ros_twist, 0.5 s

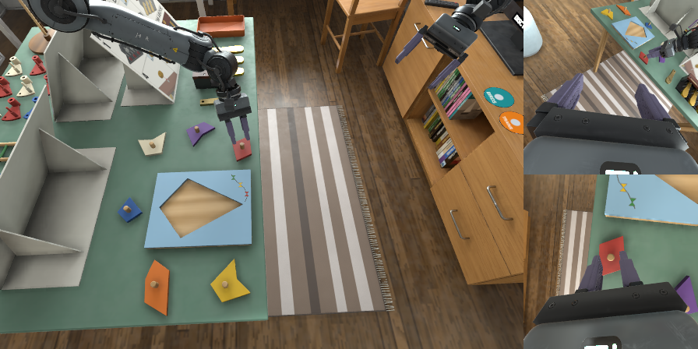R 248 -265 830, 47 -11 -88, -24 -97 0, 33. L 456 144 1028, 5 -82 -58, -97 -17 16, 94. Camera 717 -476 1494, -42 25 -87, 55 84 -2

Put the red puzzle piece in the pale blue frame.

right_twist: {linear: {x: 0.020, y: -0.005, z: -0.039}, angular: {x: 0.00, y: 0.00, z: 0.00}}
right_gripper: {position: 0.000}
left_twist: {linear: {x: 0.000, y: 0.000, z: 0.000}, angular: {x: 0.00, y: 0.00, z: 0.00}}
left_gripper: {position: 0.094}
